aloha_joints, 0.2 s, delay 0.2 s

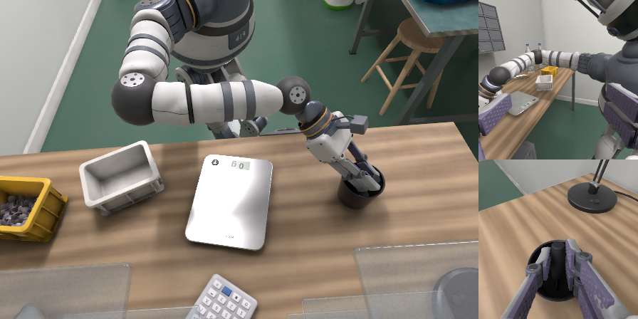R joints 121 50 77 103 51 49 62, 610 -197 466, 78 14 -60, 18 -98 0, 20. L joints 143 53 58 102 16 -72 80, 330 71 645, -41 -91 -7, -91 41 -4, 120. Torso joints 391. Camera 626 -557 978, -40 37 -84, 74 67 -6
[2.498, 0.933, 1.012, 1.785, 0.281, -1.250, 1.401, 1.00, 2.105, 0.870, 1.350, 1.805, 0.883, 0.863, 1.080, 0.17, 0.391]

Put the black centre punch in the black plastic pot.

[2.498, 0.933, 1.012, 1.785, 0.281, -1.250, 1.401, 1.00, 2.105, 0.870, 1.350, 1.805, 0.883, 0.863, 1.080, 0.25, 0.391]
